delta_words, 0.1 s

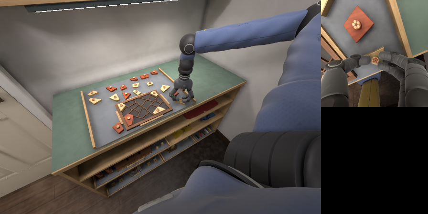R 133 574 605, 0 100 1, 100 0 -2, 16, tips 0 -20 159, 15 19 160, -15 19 160. Base. Camera 1434, 0 73 69, 100 0 0

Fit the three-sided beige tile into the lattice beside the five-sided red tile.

R down 1 tipaway 0 close 6t500503500i500495500m500495500 B500500500
